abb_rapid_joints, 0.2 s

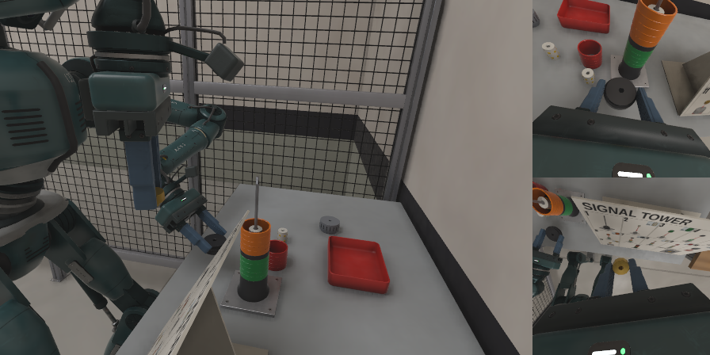R joints 111 45 -89 88 105 -106 -157, 484 -245 1084, 0 1 -100, 37 -93 -1, 27. L joints 76 25 -108 122 11 -84 -79, 453 22 849, 80 -15 -58, -18 -98 0, 55. Torso joints 346. Base. Camera 657 -506 1217, -16 92 -36, 98 19 5
T_ROB_R: MoveAbsJ [111.0,45.1,-89.2,87.8,105.0,-106.0,-156.7], vmax, fine, tool0;
T_ROB_R: g_MoveTo 26.8;
T_ROB_L: MoveAbsJ [75.9,24.6,-108.2,122.0,10.8,-83.9,-78.8], vmax, fine, tool0;
T_ROB_L: g_MoveTo 54.9;
Set_torso [345.9];
Set_base [0.0,0.0,0.0];

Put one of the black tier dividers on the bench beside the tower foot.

T_ROB_R: g_MoveTo 0.0;
T_ROB_L: MoveAbsJ [71.6,23.8,-111.3,117.7,5.1,-81.3,-76.5], vmax, fine, tool0;
T_ROB_L: g_MoveTo 45.2;
Set_base [-0.1,0.1,0.0];
